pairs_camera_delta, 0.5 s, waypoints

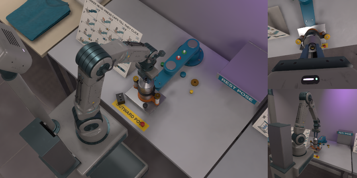R 63 -50 1520, 2 47 88, 67 65 -36, 25. Base. Camera 1555, -3 -46 -89

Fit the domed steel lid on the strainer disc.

position x=+0 y=+5 z=+10 grip=-25 | base forward=+0 left=+0 turn_left=+0.0
